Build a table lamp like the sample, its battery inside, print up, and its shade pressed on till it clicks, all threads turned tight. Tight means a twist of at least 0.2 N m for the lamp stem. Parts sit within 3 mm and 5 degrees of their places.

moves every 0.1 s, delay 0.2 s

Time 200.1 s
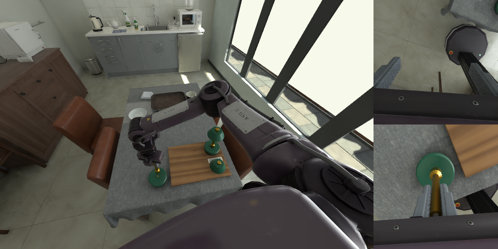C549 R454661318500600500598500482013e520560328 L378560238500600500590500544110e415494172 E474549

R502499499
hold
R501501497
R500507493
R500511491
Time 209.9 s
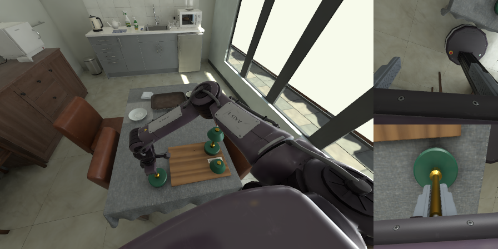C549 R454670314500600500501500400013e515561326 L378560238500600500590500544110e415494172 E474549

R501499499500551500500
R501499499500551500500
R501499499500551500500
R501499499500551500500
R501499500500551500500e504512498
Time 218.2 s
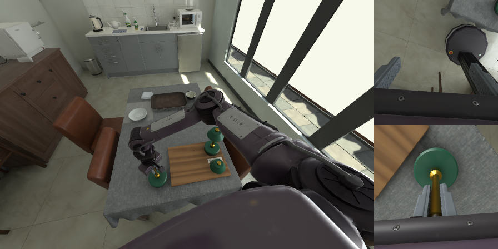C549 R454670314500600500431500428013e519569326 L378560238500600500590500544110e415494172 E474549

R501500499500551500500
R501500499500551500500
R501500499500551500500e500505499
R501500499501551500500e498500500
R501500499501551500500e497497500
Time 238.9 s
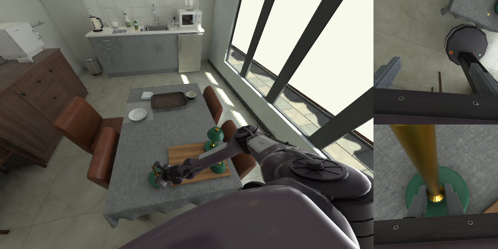C549 R452690315441576525539500592027e558597317 L378560239500600500590500544110e415494172 E474549

hold
hold
R500499500
R501498500
R508490497
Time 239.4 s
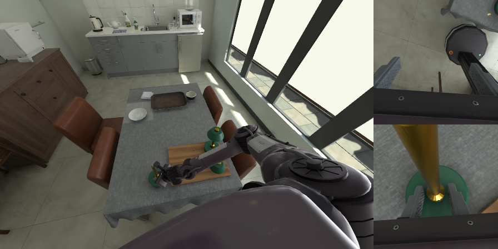C549 R452690315441577526540499592038e558597317 L378560238500600500590500544110e415494172 E474549

R517480493500500500504
R529473491499501499500
R540472491499502497500e535478503
R549481494497503494500e536477501
R555493496495505491500e535479496
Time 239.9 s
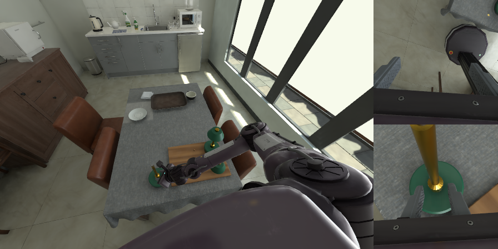C549 R461681312443578526541500591038e570591318 L378560238500600500590500544110e415494172 E474549

R558497498495506490500e534479493
R558498499495506489500
R558499501494506489500
R559498505493506489500
R557498511493506489500
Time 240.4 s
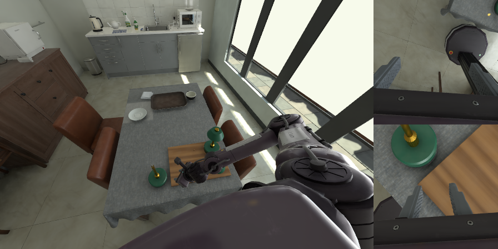C549 R491677311460588523549500587042e589579314 L378560239500600500590500544110e414494172 E474549

R555498516493506489500
R553497522493506490500e516477492
R552498526493506490500
R550498528493506490500
R549499527492506490500
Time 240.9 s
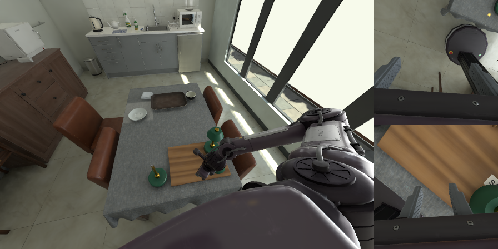C549 R520675320479597515558500581042e600566308 L378560239500600500590500544110e414494172 E474549

R546503524492506490500
R541508520493506491500
R529511512495504493500
R518512505497502496500
R508507501498501498500
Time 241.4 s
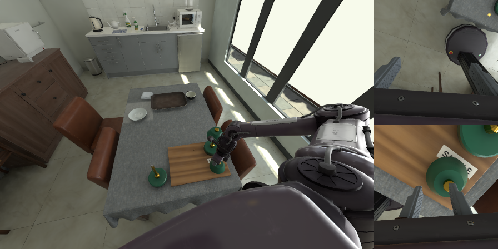C549 R544677333497600502567500574042e602564307 L378560239500600500590500544110e414494172 E474549

hold
hold
R500500499
R500501499
R500506500
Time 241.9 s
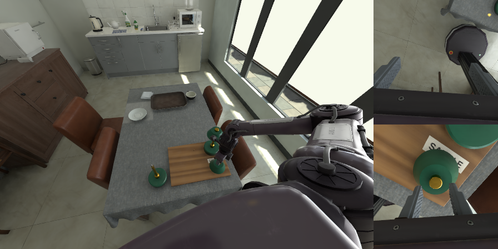C549 R548680333500600500568500573042e601565308 L378560239500600500590500544110e414494172 E474549

R500511501
R500513500
R500512499
R500510499
R500509499
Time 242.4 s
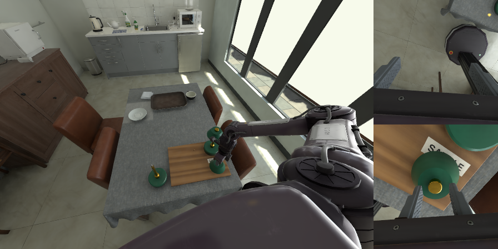C549 R547685334500600500568500573042e599568309 L378560239500600500590500544110e414494172 E474549

R500505499
hold
hold
hold
hold
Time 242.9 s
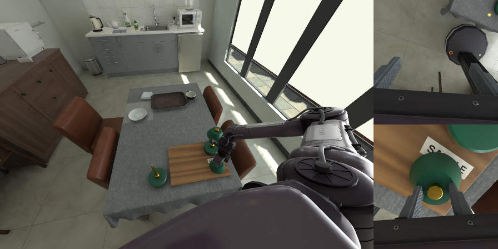C549 R547688334500600500568500573042e598569309 L378560239500600500590500544110e414494172 E474549

hold
R499499499
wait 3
R500500499501500500460
R500500499501500500460
R501499499500500500460
R501499499
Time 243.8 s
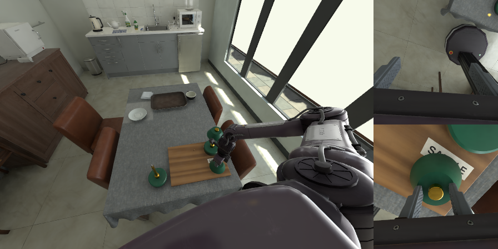C549 R547688334500600500568500573042e598569309 L378560239500600500590500544110e414494172 E474549

hold
R500500499500500500471
hold
hold
R500493499
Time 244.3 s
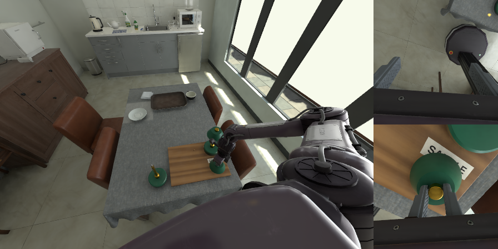C549 R547688334500600500568500573023e598569309 L378560239500600500590500544110e414494172 E474549

R500482499
R495472494500495500500e506486498
R486466485500487500500
R477466477500478499500
R470472471500471499500
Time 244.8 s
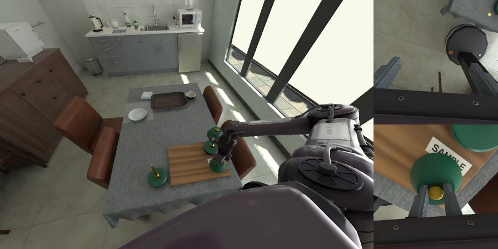C549 R545679332500600500564500577023e600565308 L378560238500600500590500544110e414494172 E474549

R463476472500467500500
R459477478500465500500
R457476485500465500500
R456476491499465500500
R455476496499466500500e459499528
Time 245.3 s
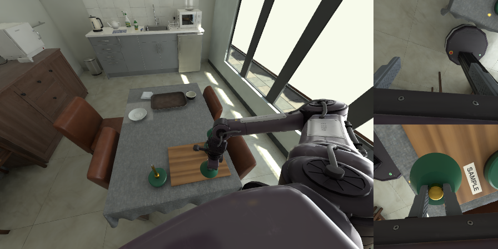C549 R524663319500600501503499600023e592566316 L378560239500600500590500544110e414494172 E474549

R454476498500466500500e452489529
R453475499501466500500e447477528
R453475500500466500500e445468524
R454475500500467500500e446463518
R455475500500467500500e446463510
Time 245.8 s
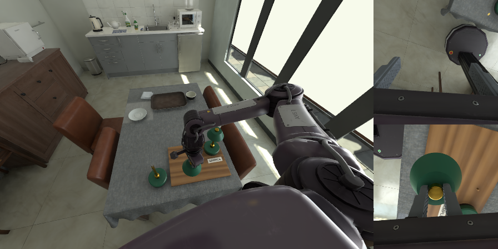C549 R501652318500600500446500584023e572561328 L378560238500600500590500544110e414494172 E474549

R457476500500468500500e451468504
R461478500500471501500e458472499
R468482500500476501500e465475496
R478487500500483501500e476484496
R488492499500490501500
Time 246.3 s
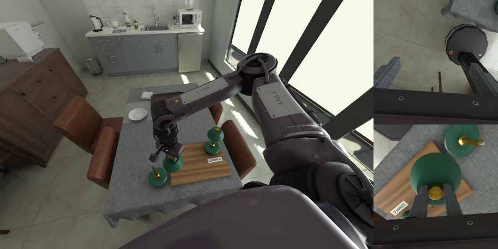C549 R478639318500600500408500540023e546542333 L378560238500600500590500544110e415494172 E474549

R496496500
hold
R502499499500500500500
hold
R496500498
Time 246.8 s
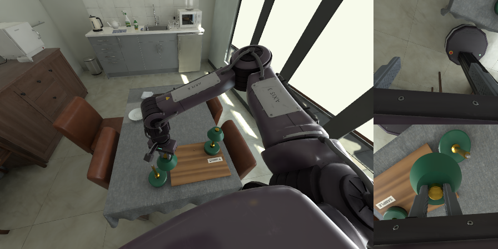C549 R472636318500600500404500528023e539538332 L378560238500600500590500544110e415494172 E474549

R487501497
R479502495
R472502493
R470503493
R471503493500500500500
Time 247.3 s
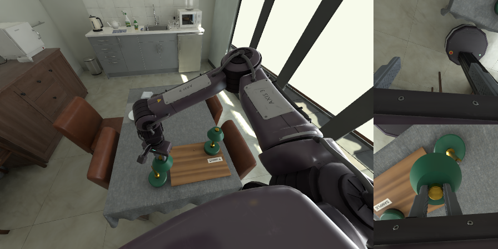C549 R463638316500600500404500527023e530539330 L378560238500600500590500544110e415494172 E474549

R479506495
R490511497
R498514499
R501512500
R502511500e496504499
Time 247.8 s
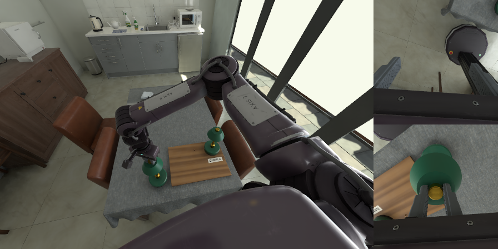C549 R454643314501600500404501527023e520543328 L378560238500600500590500544110e415494172 E474549

R501510499
R501507499
hold
hold
hold
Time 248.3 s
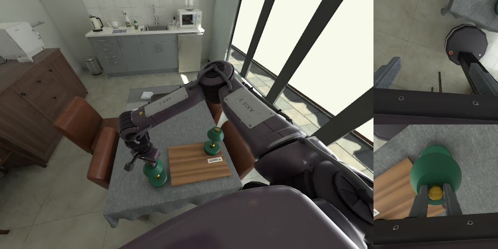C549 R453647315500600500404500527023e519545328 L378560238500600500590500544110e415494172 E474549

R502506499
R502510499
R502514499
R502516499
R502516499
R502515499
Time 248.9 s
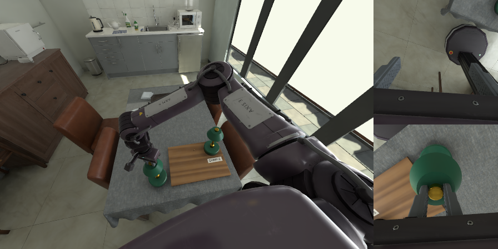C549 R453648315500600501404500528023e517546329 L378560239500600500590500544110e414494173 E474549

R502511499
R502506499
R502501499
R502498499
R502497499
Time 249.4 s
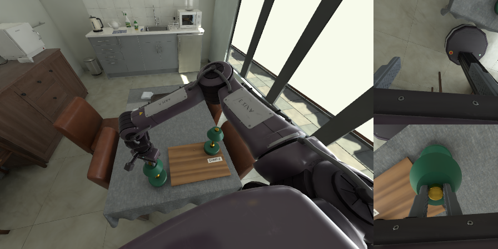C549 R453647315500600500404500527023e518546328 L378560239500600500590500544110e414494173 E474549

hold
hold
hold
R502498499500500500517
R502499499500500500527
hold
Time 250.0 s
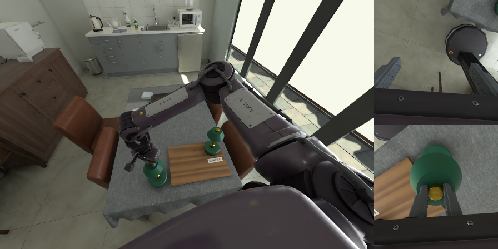C549 R454647314500600500404500527023e519546328 L378560238500600500590500544110e415494172 E474549

hold
R501500499
hold
hold
R502498499
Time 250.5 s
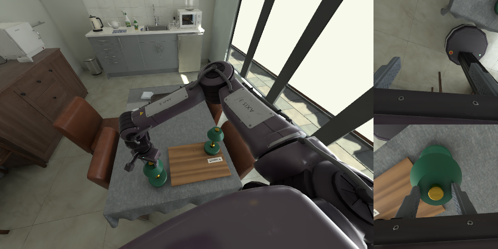C549 R453647314500600500404500527050e519546328 L378560238500600500590500544110e415494172 E474549

R502488499
R502477497
R502473484
R502475469e496484496
R501484457e486482491
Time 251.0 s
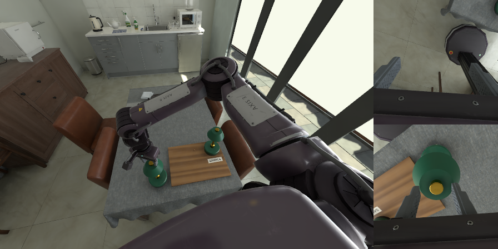C549 R454639311500600500404500527050e520542328 L378560238500600500590500544110e415494172 E474549

R502494451e482489490
R503500452e480498490
R502501458
R502500469
R503499479
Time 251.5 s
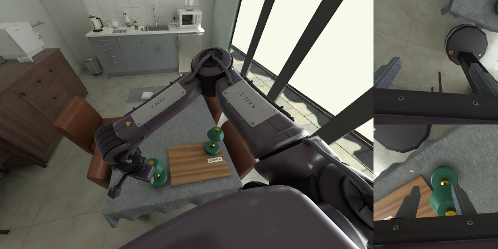C549 R454636290500600501404500527050e513537324 L378560238500600500590500544110e415494172 E474549

R502499489
hold
hold
hold
hold
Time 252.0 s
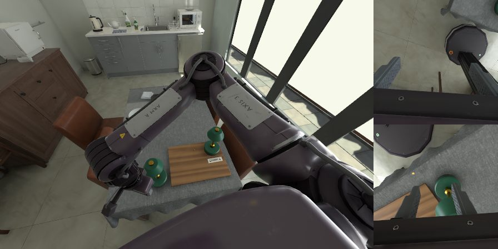C549 R454636282500600500404500527050e509538322 L378560239500600500590500544110e415494172 E474549

R502500500
hold
hold
R502499500
hold
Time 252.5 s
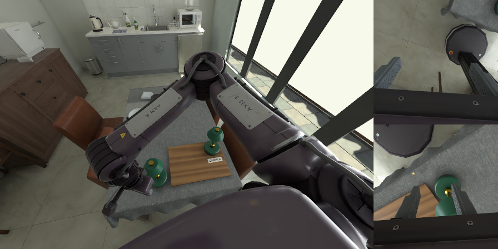C549 R454636282500600500404500527050e509538322 L378560239500600500590500544110e415494172 E474549

hold
hold
hold
hold
hold
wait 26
done
